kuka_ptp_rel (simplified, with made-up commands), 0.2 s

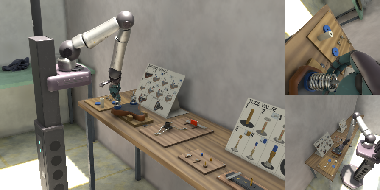R joints 35 62 26 128 -52 -21 -67, 388 65 116, 36 -6 -93, 7 100 -4, 33, tips 15 22 124, 24 70 126, 6 70 125, -10 42 56, -22 42 51. Torso joints 892. Base. Camera -670 -1841 867, 52 79 -32, 83 -55 -1

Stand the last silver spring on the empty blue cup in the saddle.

PTP_REL {A1 0.06, A2 0.47, A3 -0.61, A4 0.15, A5 -0.11, A6 -1.69, A7 -1.00}
GRIP(18.0)
